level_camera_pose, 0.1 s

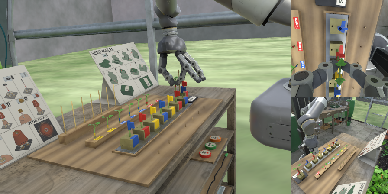R 98 237 1090, 4 99 -11, 88 -9 -46, 1, tips 0 -13 176, 30 106 171, 0 11 178, -30 108 170. Camera 381, -2 26 96, 100 8 0
R525559523504599489588491454001t500500500i500500500m500500500r500500500

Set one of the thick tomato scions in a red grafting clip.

R525561523504599489588491454000t500505498i500501500m500493497r500506495
